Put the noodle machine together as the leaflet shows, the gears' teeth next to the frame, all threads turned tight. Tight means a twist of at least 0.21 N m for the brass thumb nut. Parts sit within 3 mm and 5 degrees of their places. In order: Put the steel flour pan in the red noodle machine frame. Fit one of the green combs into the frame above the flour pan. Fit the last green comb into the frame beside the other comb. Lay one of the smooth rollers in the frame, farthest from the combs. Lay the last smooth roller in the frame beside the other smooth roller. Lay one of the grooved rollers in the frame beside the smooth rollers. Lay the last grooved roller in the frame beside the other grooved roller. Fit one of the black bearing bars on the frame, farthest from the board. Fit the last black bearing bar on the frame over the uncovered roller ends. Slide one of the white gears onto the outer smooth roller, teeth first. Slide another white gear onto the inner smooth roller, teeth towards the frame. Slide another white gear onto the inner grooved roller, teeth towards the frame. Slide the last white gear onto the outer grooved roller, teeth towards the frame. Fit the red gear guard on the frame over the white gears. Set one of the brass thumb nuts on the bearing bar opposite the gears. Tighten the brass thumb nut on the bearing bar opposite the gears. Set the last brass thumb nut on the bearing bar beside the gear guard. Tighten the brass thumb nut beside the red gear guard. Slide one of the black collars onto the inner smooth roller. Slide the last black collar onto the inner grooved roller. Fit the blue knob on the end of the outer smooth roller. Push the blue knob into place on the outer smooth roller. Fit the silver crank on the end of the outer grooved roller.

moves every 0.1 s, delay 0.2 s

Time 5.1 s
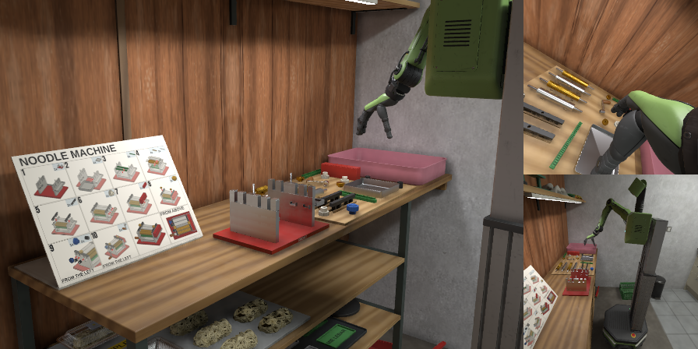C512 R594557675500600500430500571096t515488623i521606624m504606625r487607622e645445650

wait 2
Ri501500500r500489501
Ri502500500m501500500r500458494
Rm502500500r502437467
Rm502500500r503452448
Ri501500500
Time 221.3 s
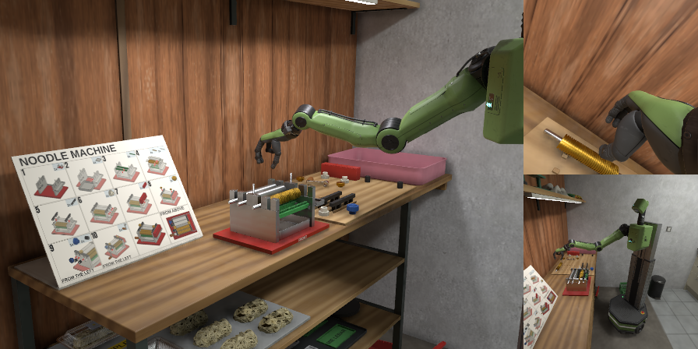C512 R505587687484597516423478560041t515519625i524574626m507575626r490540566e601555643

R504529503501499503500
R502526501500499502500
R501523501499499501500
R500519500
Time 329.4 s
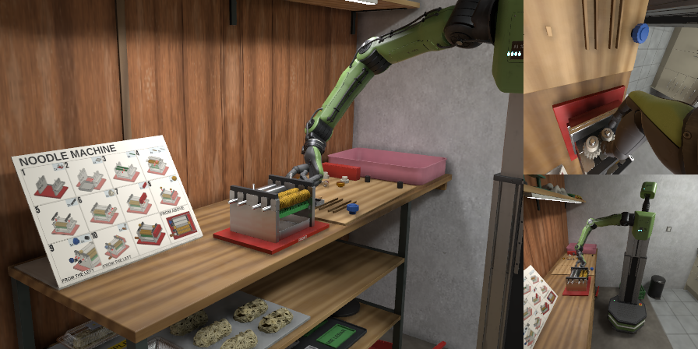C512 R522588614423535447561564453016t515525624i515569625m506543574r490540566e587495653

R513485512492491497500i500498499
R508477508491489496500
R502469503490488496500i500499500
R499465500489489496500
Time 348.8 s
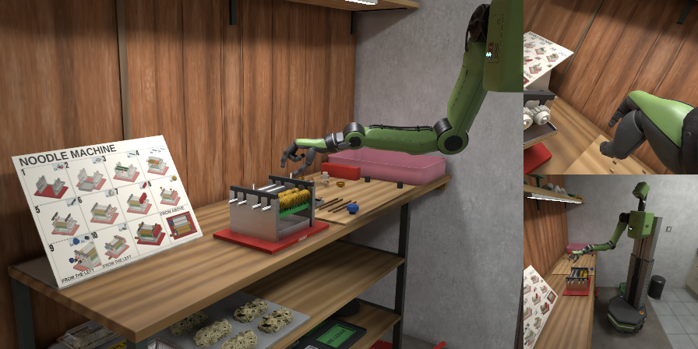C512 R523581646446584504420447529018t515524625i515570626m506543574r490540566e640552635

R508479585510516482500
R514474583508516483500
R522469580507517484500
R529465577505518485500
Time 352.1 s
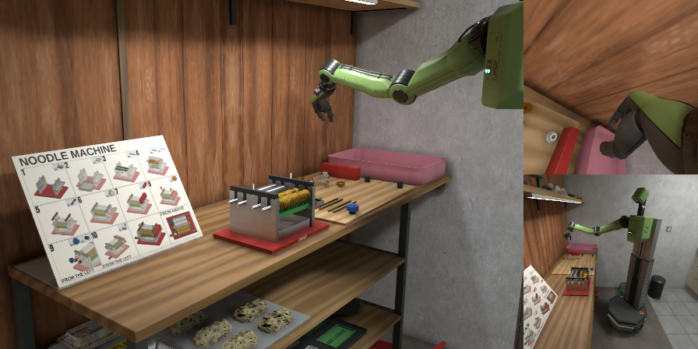C512 R563555746539589525446500584018t515524625i515570626m507543574r490540566e617519672

R500519500e500520500
R500520500e500520500
R500520500e500520500
R500519500e500520500
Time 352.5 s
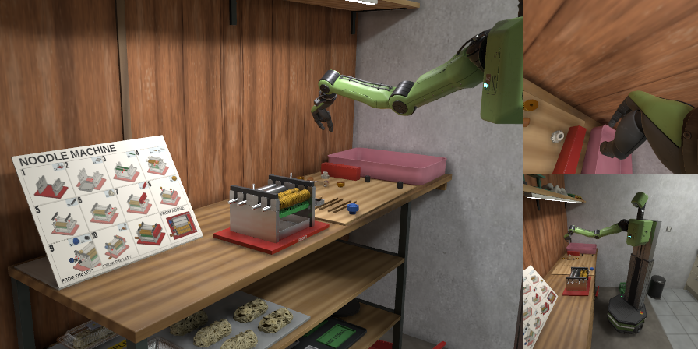C512 R563562746539589525446500584018t515524625i515570626m507543574r490540566e618528672

R500519499e500521500
R500520500e500521500
R500520500e500521500
R500517500e500520501
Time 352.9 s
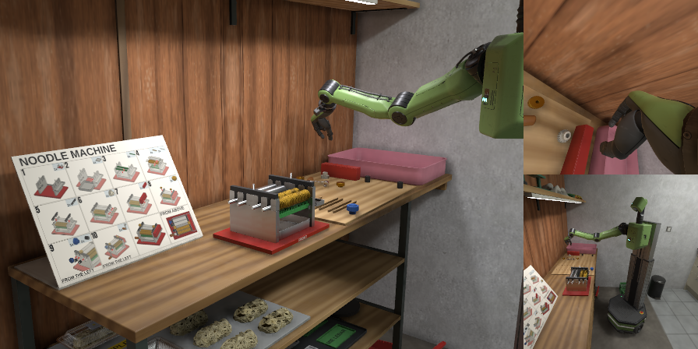C512 R563571746539589525446500584018t515524625i515570626m507543574r490540566e618537672

R500510499e500515501
hold
R501500500
hold
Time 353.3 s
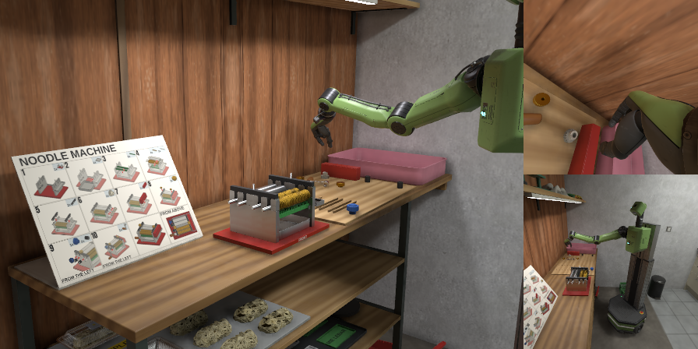C512 R563578746539589525446500584018t515524625i515570626m507543574r490540566e617545672

hold
hold
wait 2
R500500499
hold
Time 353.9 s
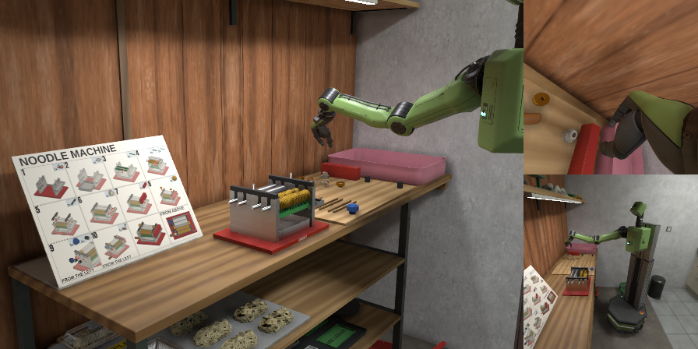C512 R563578746539589525447500584018t515524625i515570626m507543574r490540566e617545672

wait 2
R500513501500499500500
R500526502500498500500
R499536502500496499500
R499538502501495500500
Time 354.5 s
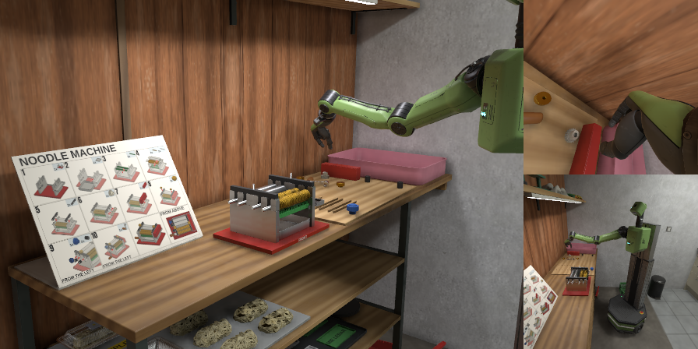C512 R563581746539589525446500584018t515524625i515570626m507543574r490540566e617546672

R500536501501495500500
R500530501501496500500
R500526501500496500500
R499523500500496500500
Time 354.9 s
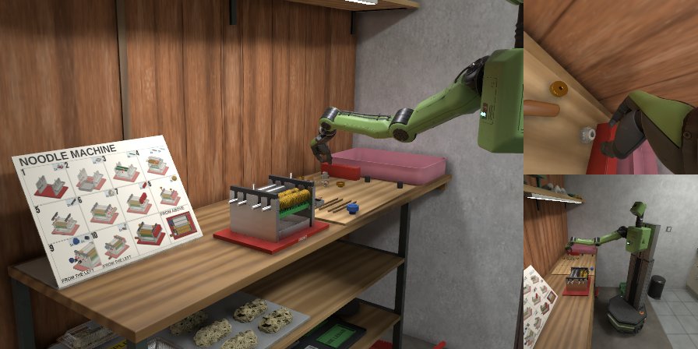C512 R563595747538588528441500581018t515524625i515570626m507543574r490540566e618550670

R499518500500497500500
R500513499500497500500
R500507500
hold
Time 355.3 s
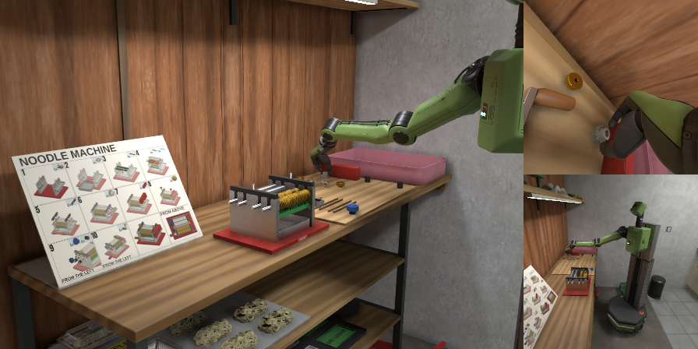C512 R563605747536588530436500577018t515524625i515570626m507543574r490540566e618552668

hold
Rt500505500i500495500
R500500499i500494500
Rt500505500i500494500
Rt500505500i501493500
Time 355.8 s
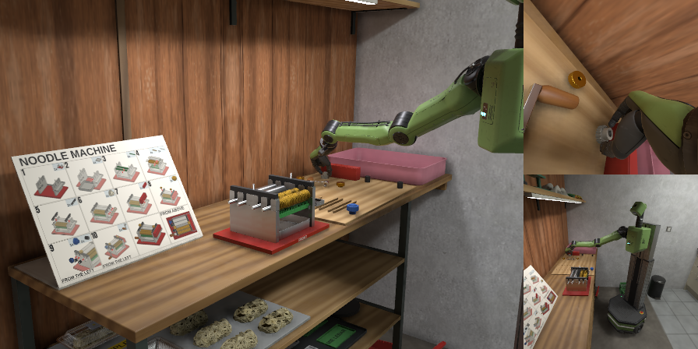C512 R563607747536588530436500576016t515525625i515569626m507543574r490540566e618553668

Rt500504500i501493500
Rt500501499i500497499
Rt501507497i501492497m500500499r500500499
Rt501515495i502487495m500500497r500500497
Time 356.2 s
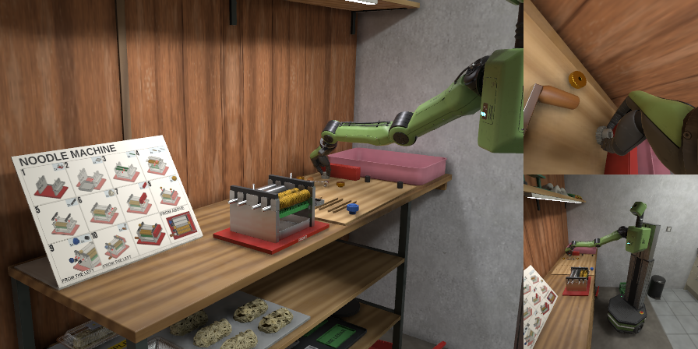C512 R563607747536588530436500577008t515530625i516563626m507543574r490540566e618553668

Rt502519494i503484494
Rm500500497r500500497
Rm500500497r500500497
Rt502516495m500500497
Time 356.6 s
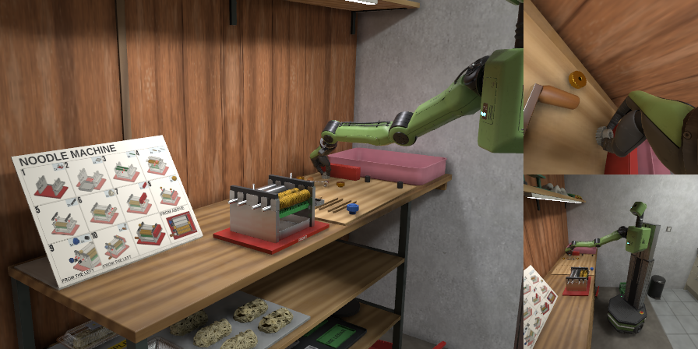C512 R563607747536588530436500576006t515531624i516561625m507543572r490540563e618553668

Rm500500497r500500497
hold
Rt502517495m500500497r500501497
R500491500500502500500
R500477500500504500500m500500497r500501498
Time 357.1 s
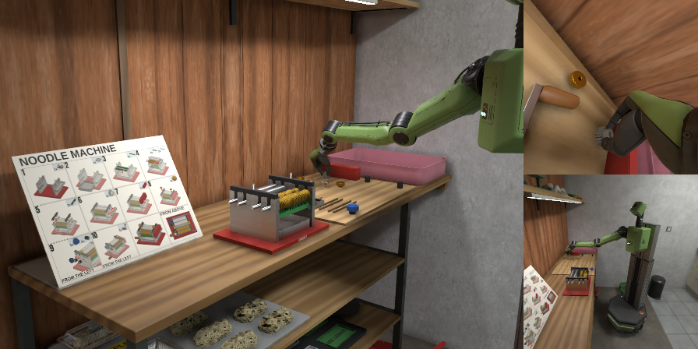C512 R563607747536588530436500576006t515531624i517561625m507544567r490541559e618553668

R499461501500505500500
R499448501500506500500
R493445497503505504500m500501499r500501499
R482453491507501510500
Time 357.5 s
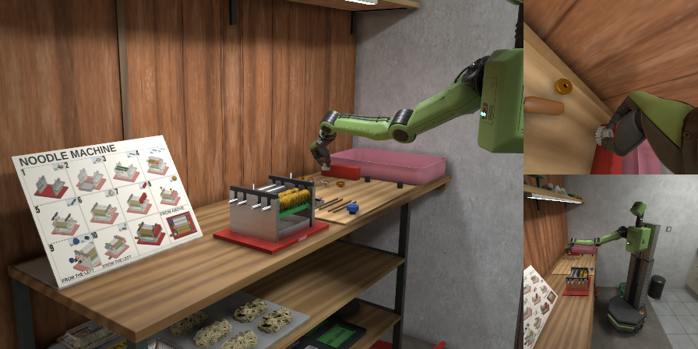C512 R562595747538588528440500580006t515531624i517561625m507544564r490542556e618551670

R466469479511495518500
R452487462512489527500
R449501444508484532500
R456507431502482532500
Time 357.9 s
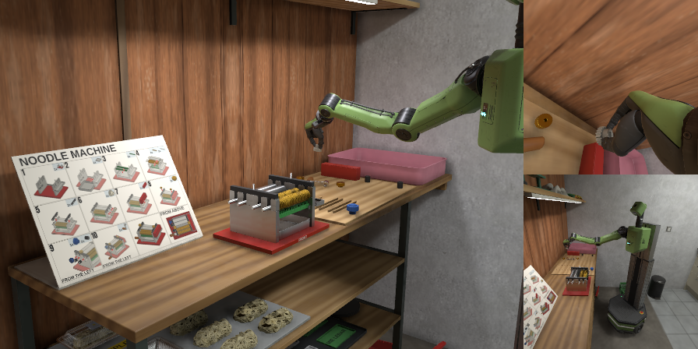C512 R551578742519590539440479578006t515531624i517561625m507545563r490543555e621550672

R467507424496481530500
R477507420492481527500
R486506417488480524500t503516495
R494505416485481521500
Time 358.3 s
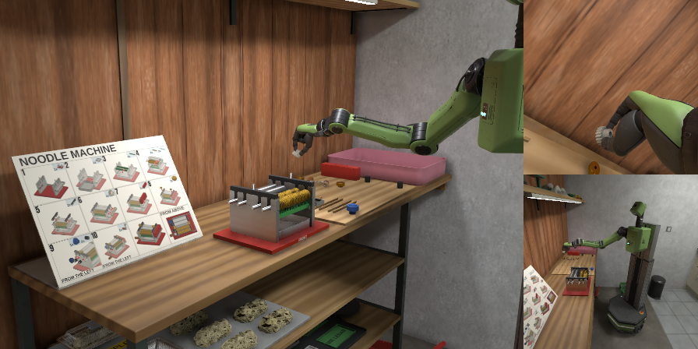C512 R533579713469587539439451562006t515531624i517561625m507545563r490543555e634561669

R502503416483481518500
R509501416481481516500
R517497418480482514500
R523494421479482512500
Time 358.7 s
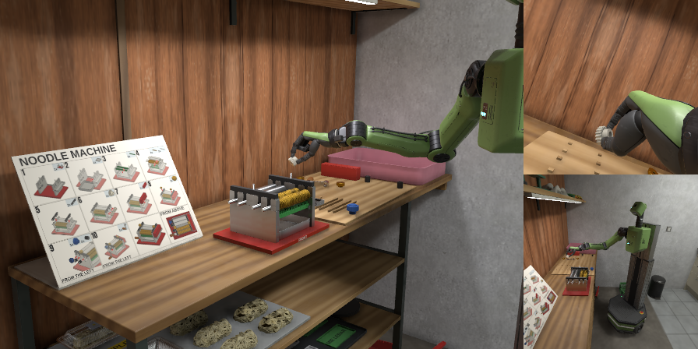C512 R530580678438578508438445556006t516531624i517561625m507545563r490543555e647567667

R527492428479483510500
R528491435479485508500
R527489446481487506500
R524489456484488505500
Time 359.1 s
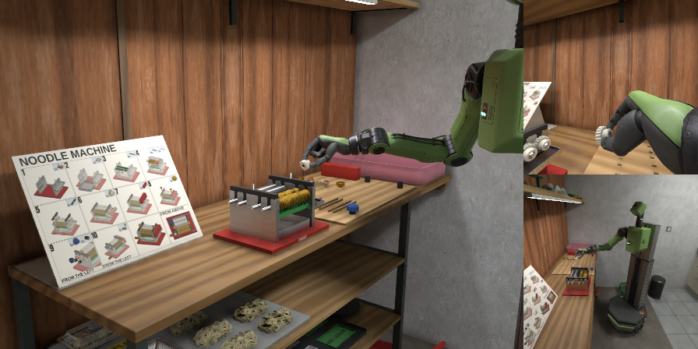C512 R539576645428564471434451556006t516531624i517561625m507545563r490543555e659570665

R521490465487490504500
R517492474490493502500
R511494483494495501500
R505497492e503498502
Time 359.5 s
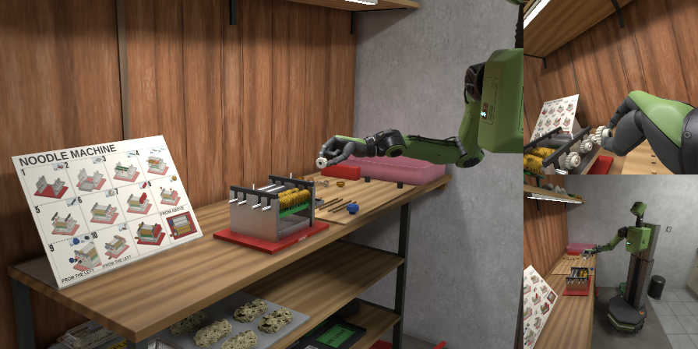C512 R548571626430550448428458556006t516531624i517561625m507545563r490543555e667570663

R501499499499499500500
hold
R500502500
hold
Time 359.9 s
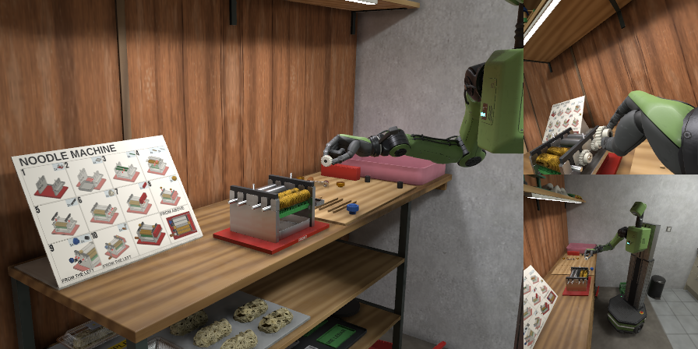C512 R551569623432547444427460555006t516531624i517561625m507545563r490543555e669570664

B500500505
B500500517
B500500532
B500500538
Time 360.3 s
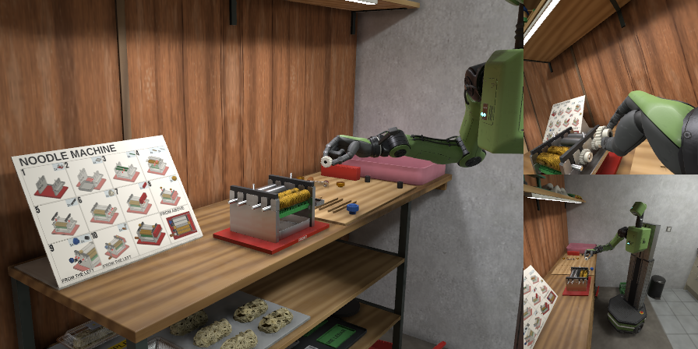C512 R550570623432547444427460555006t516531624i517561625m507545563r490543555e668570664

B500500529
hold
hold
hold
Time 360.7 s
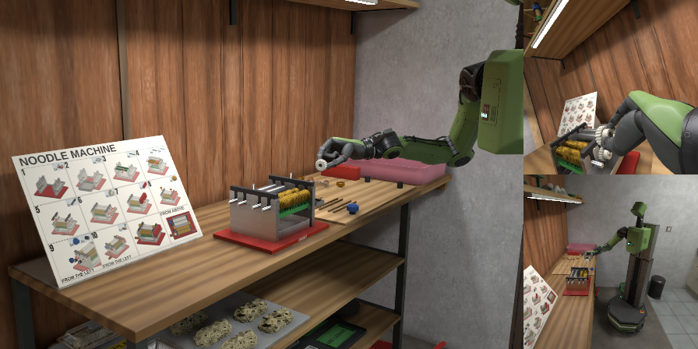C512 R545570611438547438422460548006t516531624i517561625m507545563r490543555e659570663

hold
hold
hold
hold
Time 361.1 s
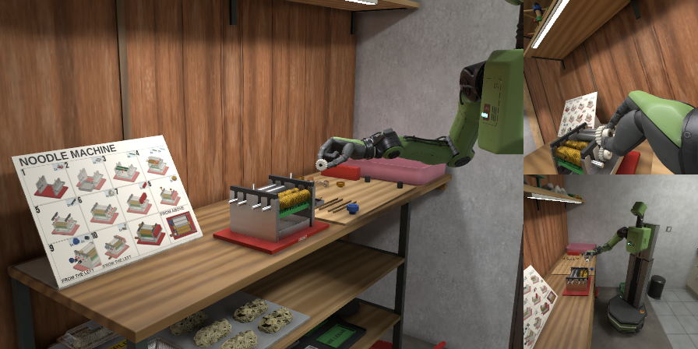C512 R545570611438547438422460548006t516531624i517561625m507545563r490543555e659570663

hold
hold
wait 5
R498512499499502501500t503517495i501485495
R497524497498504501500
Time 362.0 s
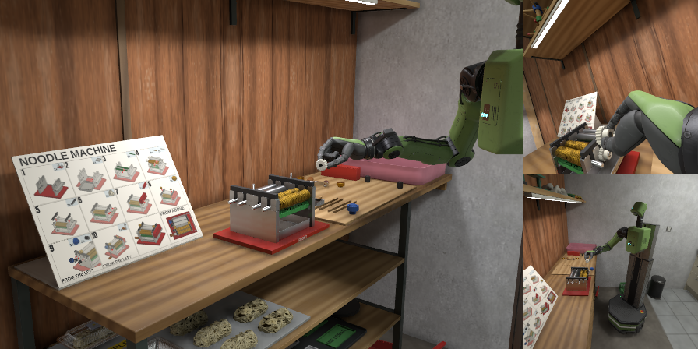C512 R545570611438547438422460548006t516531624i517561625m507545563r490543555e659570663

R496533496496506500500
R496534495495506499500
R496531496496505498500
R497523497496504498500t500515495i503483494
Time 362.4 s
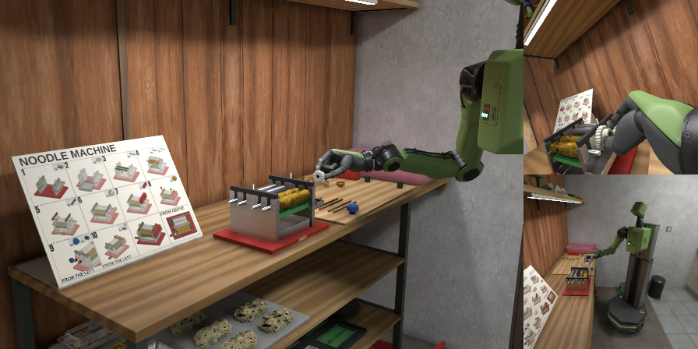C512 R544580610434544440425462554006t518532624i515561626m507545563r490543555e662579652

R499513498
hold
hold
hold
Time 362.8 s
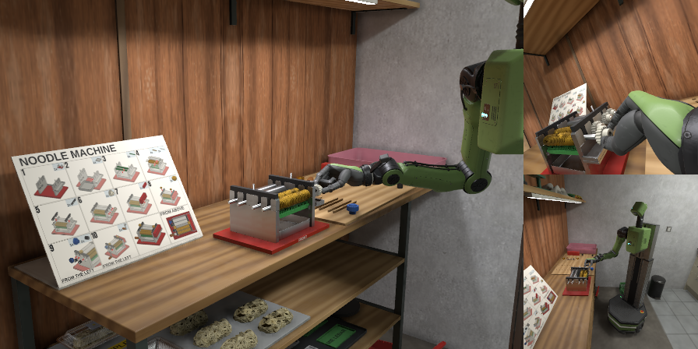C512 R543588609432543441427466559006t518532624i515561626m507545563r490543555e664586640

hold
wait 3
R500500499501500500500
R499500499502500501500t499515495
R499500499
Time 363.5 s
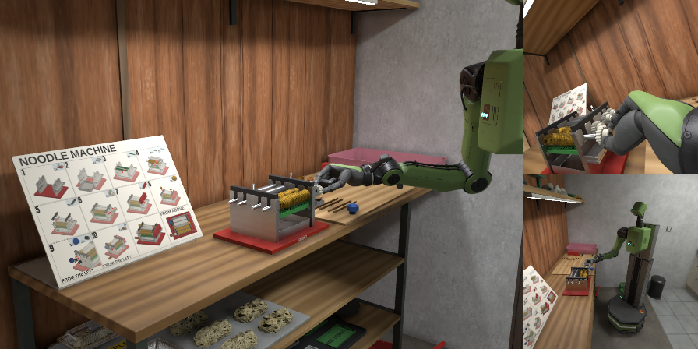C512 R543588609432543441427466559006t518532624i516561626m507545563r490543555e664586640

R500500499501499502500
R500500498502499502500
hold
R499500499501500501500
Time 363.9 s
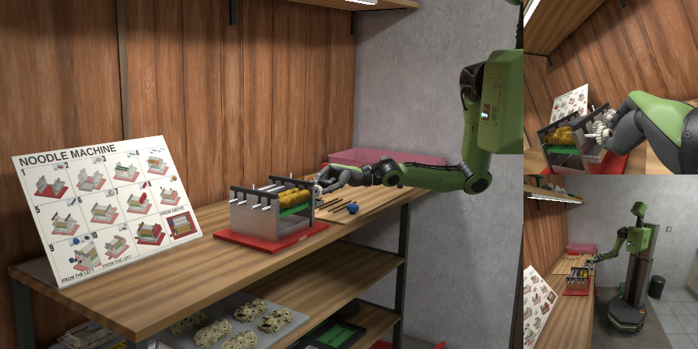C512 R543588609432543441427463558006t516532624i516561626m507545563r490543555e664586640

R499500498502500502500
R499500498
R499500498501500502500
R498500497501500502500
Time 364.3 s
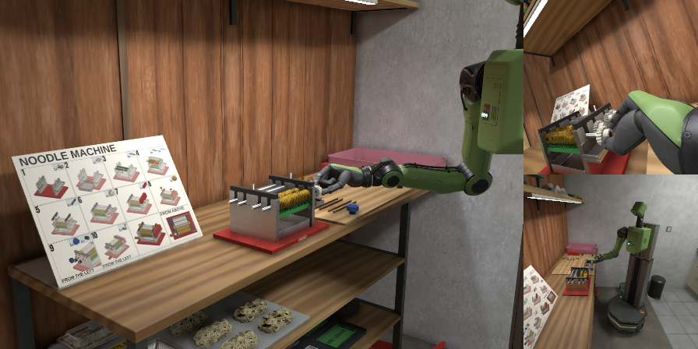C512 R542588608431543442428460556006t516532624i516561626m507545563r490543555e664587639

R498500497501500502500
R498500497501500502500
R499500498502500501500
R499500498502500501500
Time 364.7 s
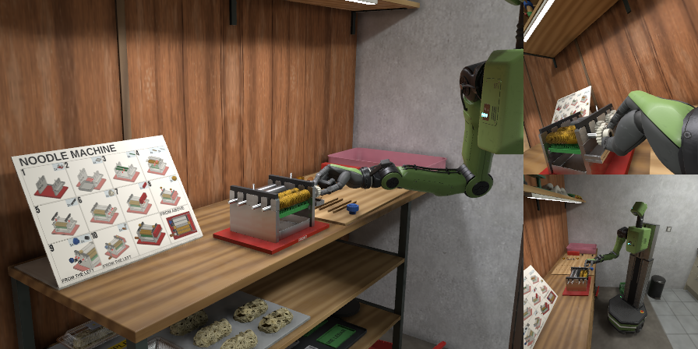C512 R541588607430542443429457556006t516532624i516561626m507545563r490543555e664588636

R499500498501500502500
R498500497501500502500
R498500497501500502500
R499500498502500502500
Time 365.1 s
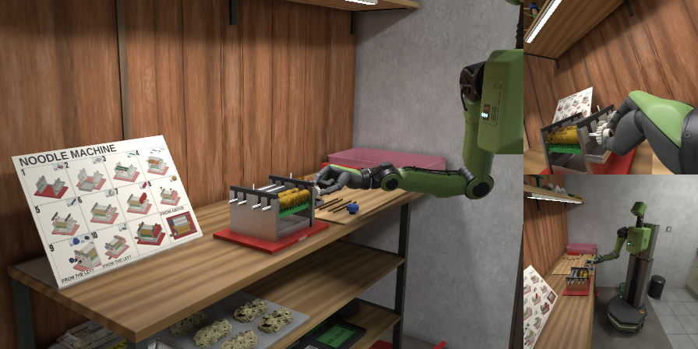C512 R541588606429542443430454555006t516532624i516561626m507545563r490543555e663589635

R499500498
R499500498501500501500
R498500498501500502500
R498500498502500502500
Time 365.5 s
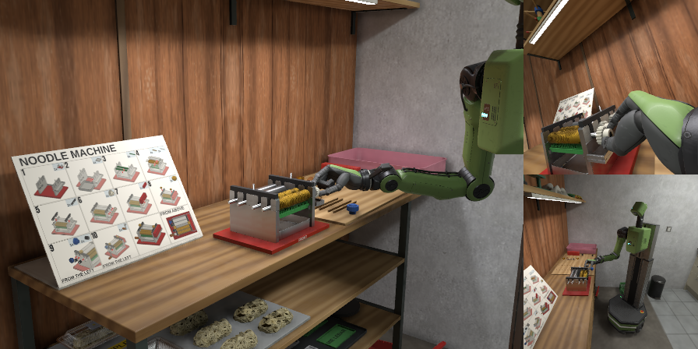C512 R540588605428541444431452554006t516532624i516561626m507545563r490543555e663589633

R499500498
R499500498501500501500
R499500498501500502500
R499500498501500502500
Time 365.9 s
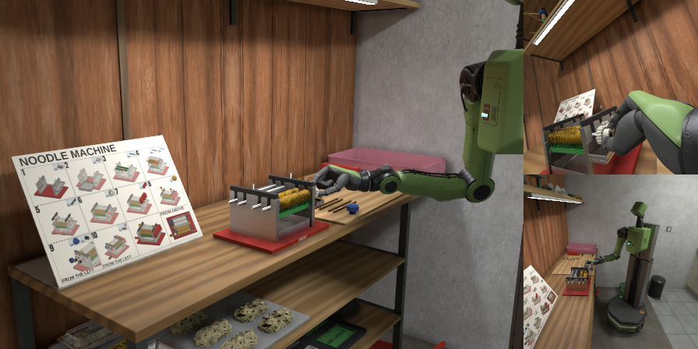C512 R540588604427541445432449553006t516532624i516561626m507545563r490543555e663590631

R499500498502500502500
R499500498
R499500499501500501500
R499501499501500502500
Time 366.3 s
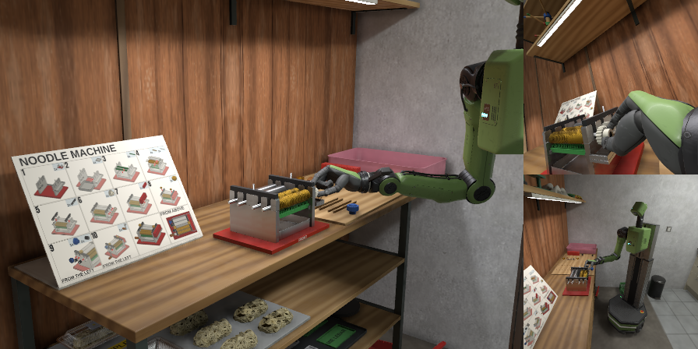C512 R539588603426540446433446551006t516532624i516561626m507545563r490543555e662591629

R499501498502500502500
R499500498
R499500499501500501500
R499500499501500502500
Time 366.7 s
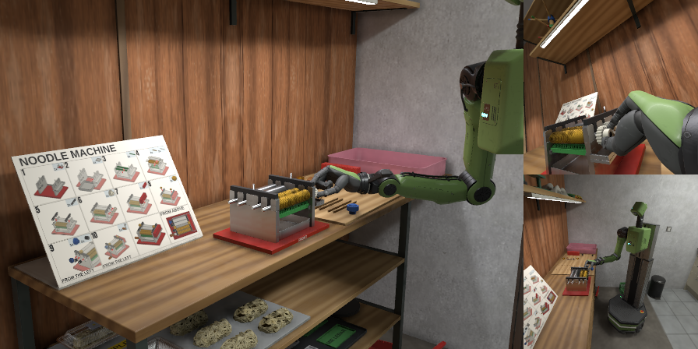C512 R539588603425539447435444550006t516532624i516561626m507545563r490543555e662591628

R499501499502500502500
R499500499502500502500
R499500499
R499500499501500502500
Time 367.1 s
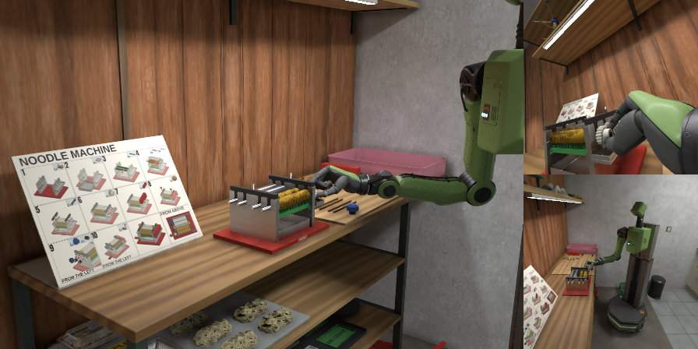C512 R538588603424538447436441549006t516532624i516561626m507545563r490543555e662592627

R499500499501500502500
R499500499501500502500
R499500499501500501500
R500501499502500501500
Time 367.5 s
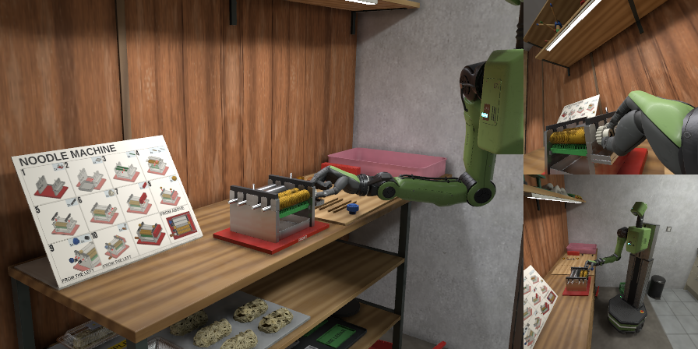C512 R538588602423537448437439548006t516532624i516561626m507545563r490543555e662592626

R500501499502500502500
hold
R499500500501500502500
R499500499
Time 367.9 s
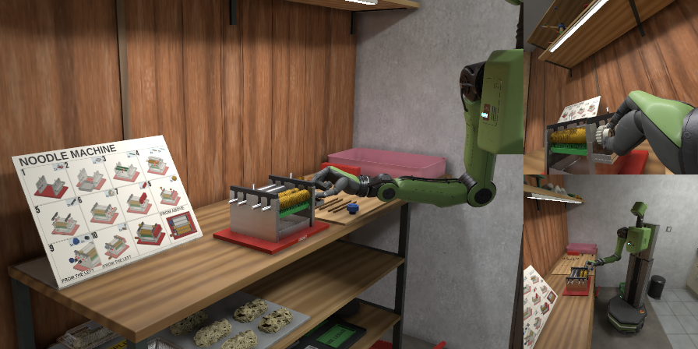C512 R538588602422537449439436547006t516532624i516561626m507545563r490543555e661592625

R499500499501500501500
hold
hold
hold
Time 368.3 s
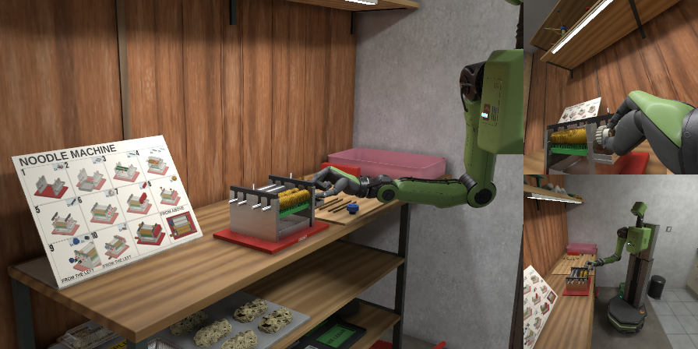C512 R537588601422536449440434546006t516532624i516561626m507545563r490543555e661592625

R500500500501500501500
hold
R500501500501500502500
R500501500502500502500
hold
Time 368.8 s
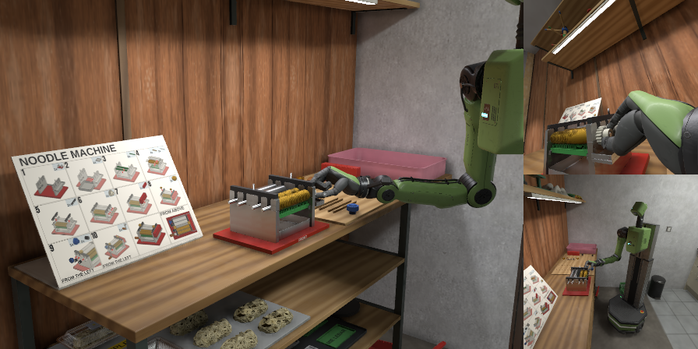C512 R537588601421536450441433545006t516532624i516561626m507545563r490543555e661592625

R499500499501500501500
R499500499501500502500
R499500499501500502500
R500500500501500501500
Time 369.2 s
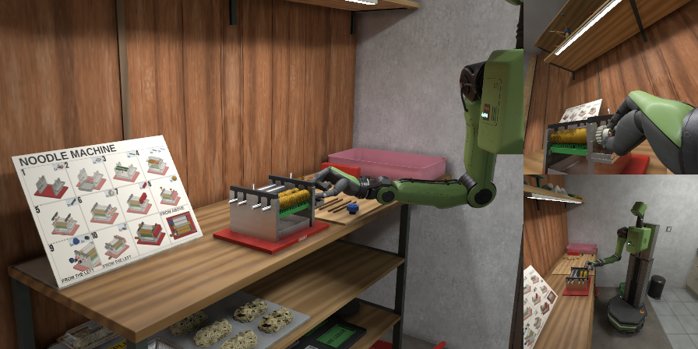C512 R537588601421535450442431544006t516532624i516561626m507545563r490543555e661592624

hold
hold
hold
Rt500508498i501491497
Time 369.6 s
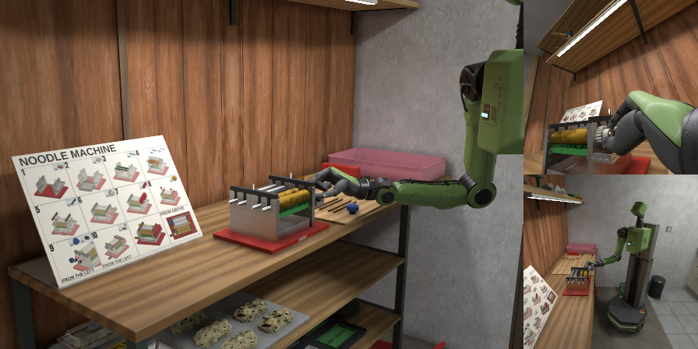C512 R537588601420534451444429543006t516532624i516561626m507545563r490543555e661593624

Rt501500500i500499500
Rt500499500i500501500
Rt500498500i500503500
Rt500497500i500504500
Rt500495500i500505500m500500502r500499503
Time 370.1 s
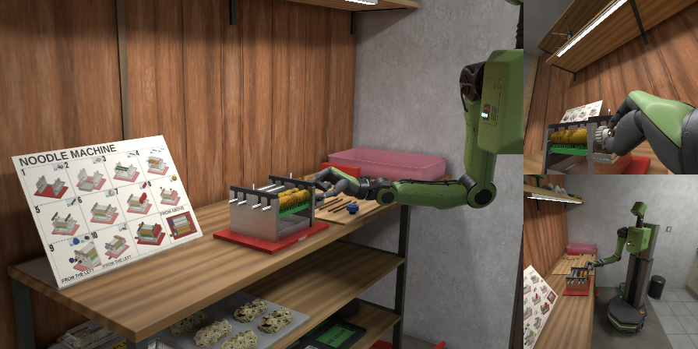C512 R537588601420534451444430543009t516530624i515563626m507545563r490543555e661593624

Rt500497500m500499506r500499505
Rt499498500m500498507r500499505
Rm500499507r500499506
Rt498498500m499500505r500499505
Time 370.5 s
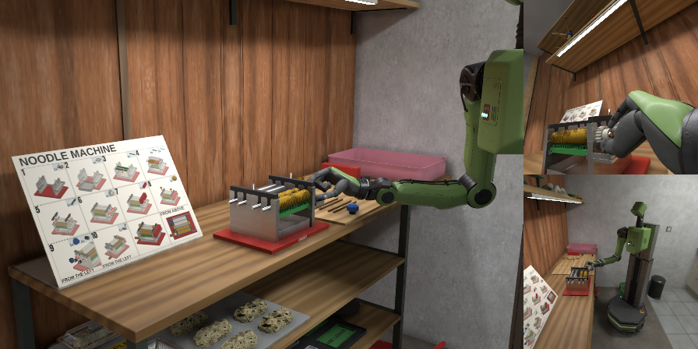C512 R537588601420534451444430543014t516527624i515567626m507544564r490542557e661593624

Rt498497500r500499504
Rm500501502
hold
hold
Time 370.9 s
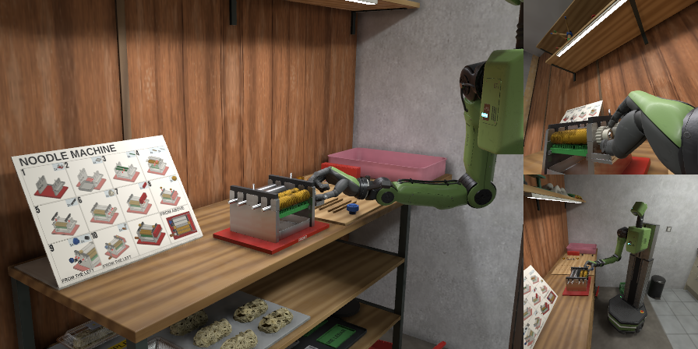C512 R537588601420534451444430543014t516527624i516569626m506543573r490540565e661593624

R510497507501497499500t498496501
R519490513502493498500
R518477513502491497500t499499500
R510466508502492495500t501502500
R503460502502495494500
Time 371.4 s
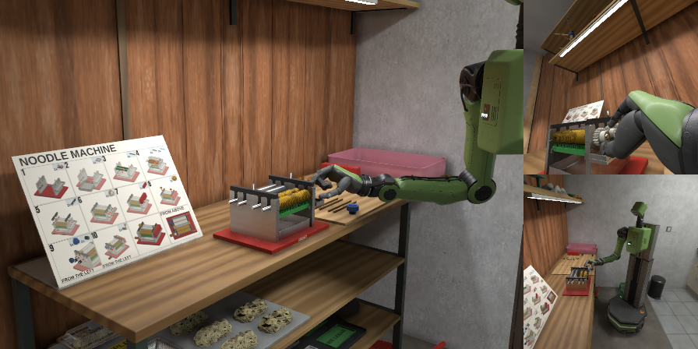C512 R541586604423536447440430539018t514523625i516569626m507544574r490540566e664590632

R500461499502498494500
R500468499501501495500
R500477499501502496500
R500488499
